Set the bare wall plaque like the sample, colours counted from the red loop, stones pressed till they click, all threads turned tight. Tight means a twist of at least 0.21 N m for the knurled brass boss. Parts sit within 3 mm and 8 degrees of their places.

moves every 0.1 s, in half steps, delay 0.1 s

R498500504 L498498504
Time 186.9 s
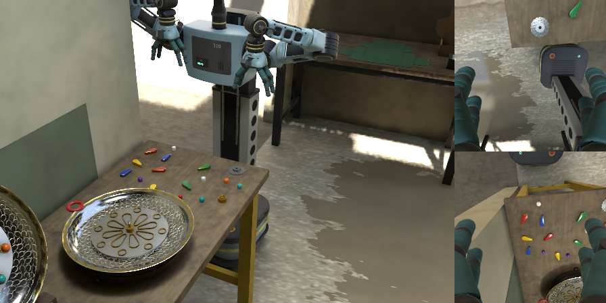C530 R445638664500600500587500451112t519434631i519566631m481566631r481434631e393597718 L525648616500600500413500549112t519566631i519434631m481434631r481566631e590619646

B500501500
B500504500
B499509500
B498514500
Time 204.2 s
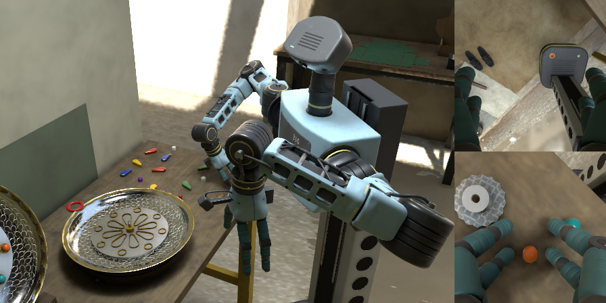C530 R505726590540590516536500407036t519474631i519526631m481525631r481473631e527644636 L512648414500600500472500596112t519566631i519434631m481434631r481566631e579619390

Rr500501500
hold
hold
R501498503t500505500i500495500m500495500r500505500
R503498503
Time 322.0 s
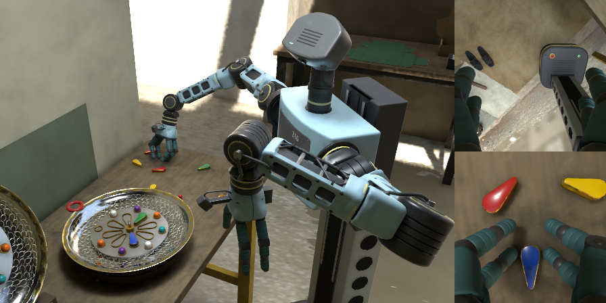C530 R437725623477591464415500553026t519479631i519521631m481522631r481478631e517640633 L512648414500600500472500596112t519566631i519434631m481434631r481566631e580618390

R502502501t500505500i500495500m500496500r500505500
Rt500504500i500495500m500496500r500505500
Rm500499500r500501500
Rt500502499i500496498m500496499r500505498
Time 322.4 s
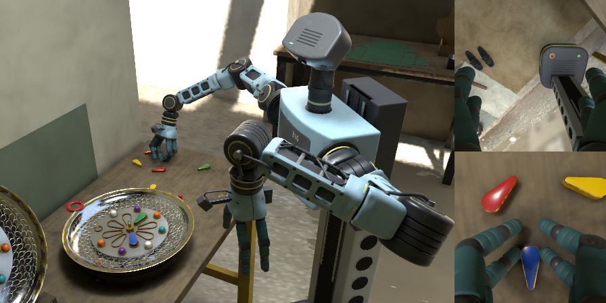C530 R437725623478591464415500553015t519485631i519516631m481518631r481482632e516641633 L512648414500600500472500596112t519566631i519434631m481434631r481566631e580618390

Rt500504498i500492497m500491497r500510496
Rt500507497i500488495m500485495r500515494
Rt500506497
R503496499m500486495
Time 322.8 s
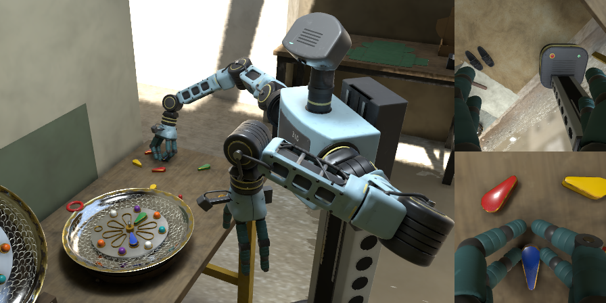C530 R437726623478591464415500553001t519490629i519507628m481518631r481483631e516641633 L512648414500600500472500596112t519566631i519434631m481434631r481566631e580618390

R503484499
R500468494500494500500t500499501i500502501m500491497r500510497
R499448465500468500500t500495502i500508503m500497499r500504499
R499432428500438500500
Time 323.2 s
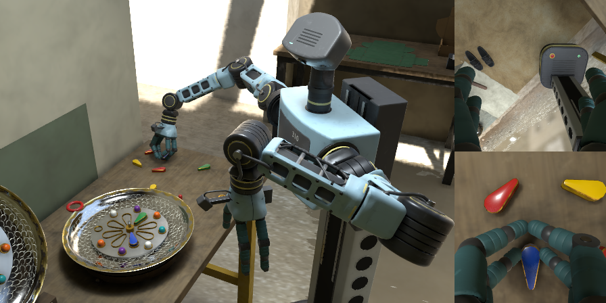C530 R437723623479591464414500551000t519491628i519506627m481517631r481483631e517640633 L512648415500600500472500596112t519566631i519434631m481434631r481566631e580618390

R499428398500406500500t500499500i500501500m500492497r500509497
R498432380498384499500t500505498i500493496m500486494r500515494
R499438376498372499500m500486495
R498446378498366499500i500494497e413558443
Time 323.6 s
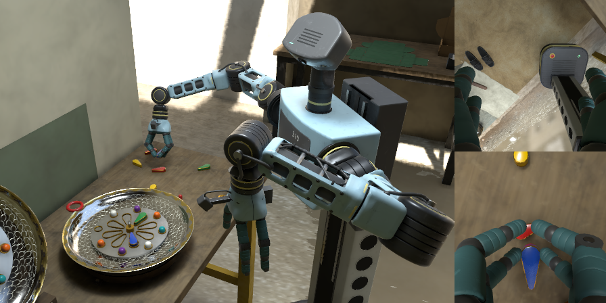C530 R436713608498591458400500505001t519490628i519507627m481518630r481483631e513643631 L512648414500600500472500596112t519566631i519434631m481434631r481566631e580618390

R499450383500364500500i500497499r500514495
R499454387500364500500t500499501i500502501m500491497r500510497
R498458389500364500500t500495502i500508503m500497499r500504499
R497462393500364500500t500495502i500507503
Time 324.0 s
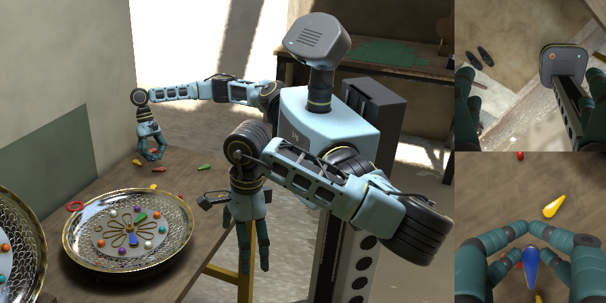C530 R437706590526591467422500437000t519491628i519506627m481518631r481483631e500652622 L512648414500600500472500596112t519566631i519434631m481434631r481566631e580618390

R494466394501364498500t500499500i500501501m500491497r500509497e412498399
R492468395501364498500t500505498i500493497m500486495r500514494e419466402
R491470397500364500500e423444403
R487472400500364500500m500486495e436432404
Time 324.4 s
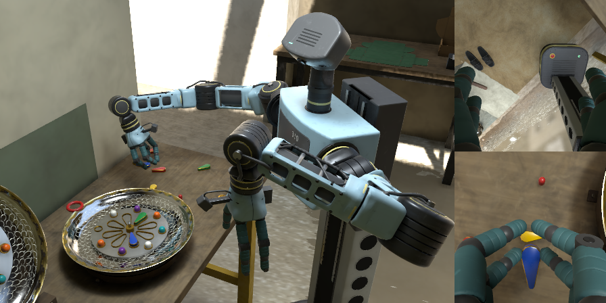C530 R436701573542591494486500401001t519490629i519507628m481518631r481484630e486653607 L512648414500600500472500596112t519566631i519434631m481434631r481566631e580618390

R485474401500364500500i500497499r500513495e445428402
R483476400500364500500t500498501i500501501m500490497r500509497e456438402
R481482395500366500500t500495502i500507503m500496499r500503499e465452401
R479486389500366500500t500495502
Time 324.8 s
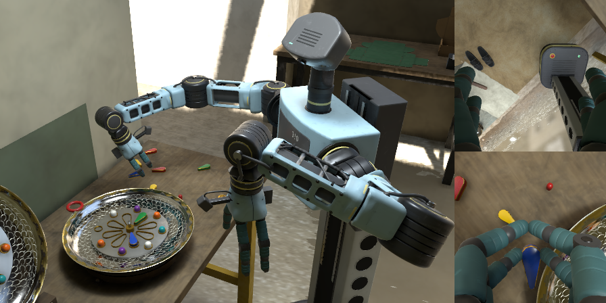C530 R433697558535591524556500417000t519491629i519506627m481518631r481484630e476642592 L512648414500600500472500596112t519566631i519434631m481434631r481566631e580618390

R477492382500366500500t500499500i500501500m500491497r500509497
R476500375500364500500t500505498i500493497m500486495r500514495
R474514368499366502500
R475530366499372502500m500486495r500514495
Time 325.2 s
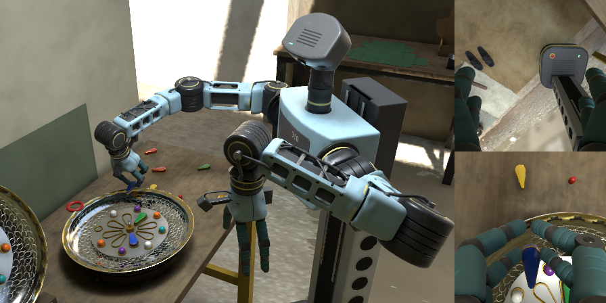C530 R428696540511591541597499476000t519490629i519507627m481518631r481484631e473638577 L512648414500600500472500596112t519566631i519434631m481434631r481566631e580618390

R481544388499396502500
R487548417499426502500t500499501i500502501m500490497r500510497e501514444
R493540454497458501500t500495502i500508503m500496499r500503499
R498528480497480501500
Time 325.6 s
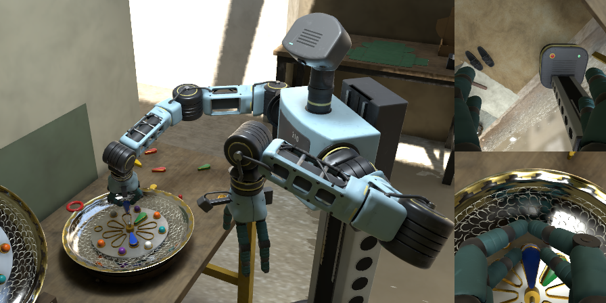C530 R425702522487590541595500530000t519491629i519506627m481518631r481483631e472640565 L512648414500600500472500596112t519566631i519434631m481434631r481566631e580618390

Rt500499500i500501500m500491497r500509497
Rt500505498i500493497m500486495r500515495
R502502501
Rt500504498
